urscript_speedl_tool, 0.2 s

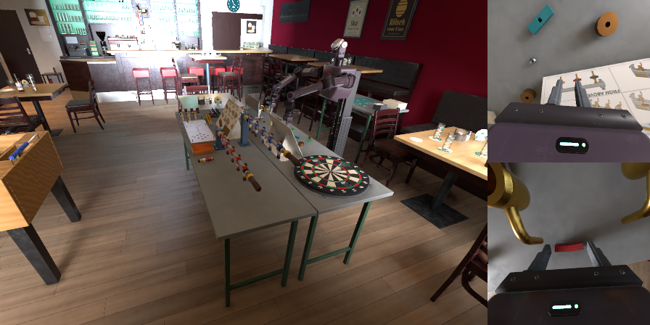R 329 826 2690, -20 98 -4, -20 0 98, 71. L 397 730 1896, 0 100 0, 4 0 -100, 24. Base. Camera 852, 1 50 87, 100 -2 0

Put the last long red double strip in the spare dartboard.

speedl(in_tool([0.002, 0.000, -0.001, 0.00, 0.00, 0.00]), a=5) # right
rq_move(182) # right
speedl(in_tool([0.000, 0.000, 0.000, 0.00, 0.00, 0.00]), a=5) # left
rq_move(200) # left
set_base([0.000, 0.000, 0.00])
